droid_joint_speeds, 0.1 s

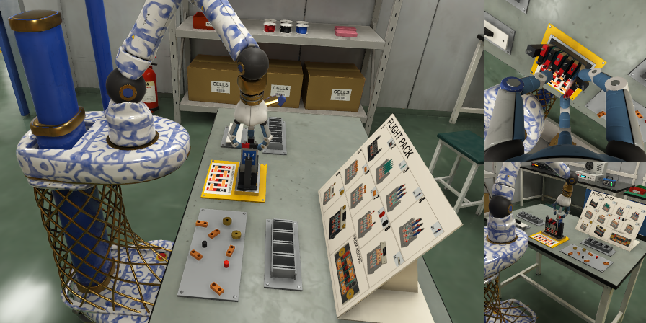R joints -23 25 -56 114 38 65 39, 429 -88 155, 1 27 -96, -2 -96 -27, 48, tips 0 -31 146, 28 16 147, -29 16 147. Torso joints 527. Base. Camera 439 -1007 658, -3 85 -53, 100 6 4

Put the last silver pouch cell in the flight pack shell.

[0.43, 0.26, 0.28, 0.06, 0.36, 0.03, -0.45, 0.77, 0.000, 0.000, 0.000, -0.010, 0.000, 0.000, 0.000, 0.000, 0.000, 0.000, 0.000, 0.000, 0.00]
